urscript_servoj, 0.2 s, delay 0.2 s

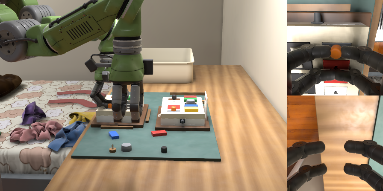R joints 24 -5 55 64 118 150 5, 471 -376 149, 0 0 -100, 4 100 0, 24, tips 18 -20 130, 18 20 130, -18 20 131, -18 -20 131. L joints -31 -37 80 50 37 -112 64, 379 18 55, 1 -1 -100, -100 6 -1, 8, tips 18 12 129, 18 -12 129, -18 -5 129, -18 5 129. Torso joints 774. Base. Camera 544 -1186 430, -5 96 -27, 100 5 -2
servoj([0.4276, -0.0921, 0.9563, 1.1192, 2.0559, 2.6260, 0.0929]) # right
rq_move(207) # right
set_thumb([0.018, -0.020, 0.130]) # right
set_index([0.018, 0.020, 0.130]) # right
set_middle([-0.018, 0.020, 0.131]) # right
set_ring([-0.018, -0.020, 0.131]) # right
servoj([-0.5353, -0.6532, 1.3956, 0.8764, 0.6458, -1.9582, 1.1160]) # left
rq_move(239) # left
set_thumb([0.018, 0.012, 0.129]) # left
set_index([0.018, -0.012, 0.129]) # left
set_middle([-0.018, -0.005, 0.129]) # left
set_ring([-0.018, 0.005, 0.129]) # left
set_torso([0.774])
set_base([0.000, 0.000, 0.0000])

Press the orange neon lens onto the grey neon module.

servoj([0.4284, -0.0959, 0.9605, 1.1202, 2.0542, 2.6285, 0.0904]) # right
servoj([-0.5355, -0.6650, 1.4123, 0.8786, 0.6561, -1.9754, 1.1249]) # left
rq_move(255) # left
set_thumb([0.018, -0.001, 0.121]) # left
set_index([0.018, 0.010, 0.115]) # left
set_middle([-0.018, 0.014, 0.115]) # left
set_ring([-0.018, -0.013, 0.116]) # left
set_base([0.000, 0.000, -0.0003])
